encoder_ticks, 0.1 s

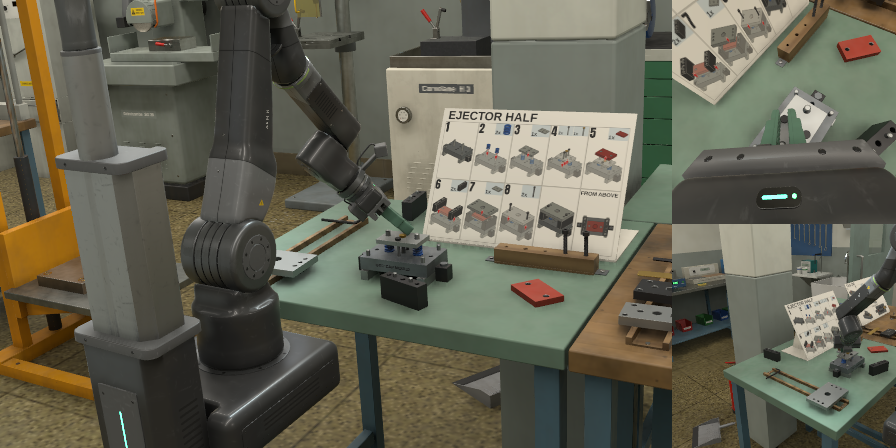R joints -1 25 109 110 -35 105, 479 -91 95, 46 -53 -72, -75 -66 1, 11. Torso joints 456. Base. Camera -932 -913 652, 78 54 -31, 55 -83 -8
2040,2335,3291,3302,1655,3246,11,456,0,0,2048

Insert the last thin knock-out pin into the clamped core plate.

2045,2335,3289,3312,1657,3232,24,456,0,0,2048
